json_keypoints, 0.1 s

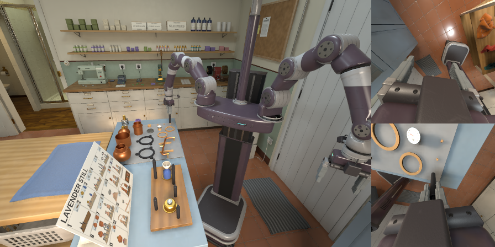R -111 -587 971, 0 0 -100, -40 -92 0, 16. L 330 456 1117, 0 0 -100, 0 -100 0, 94. Base. Camera 966 200 1585, -76 -44 -48, -50 86 1
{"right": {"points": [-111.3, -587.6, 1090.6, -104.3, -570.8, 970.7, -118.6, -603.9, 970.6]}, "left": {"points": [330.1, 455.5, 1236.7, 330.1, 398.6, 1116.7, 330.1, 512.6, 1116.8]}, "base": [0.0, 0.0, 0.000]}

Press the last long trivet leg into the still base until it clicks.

{"right": {"points": [-85.8, -586.3, 1112.0, -82.0, -576.8, 992.0, -89.8, -595.2, 992.0]}, "left": {"points": [330.2, 456.3, 1236.5, 330.1, 399.1, 1116.5, 330.1, 513.1, 1116.4]}}
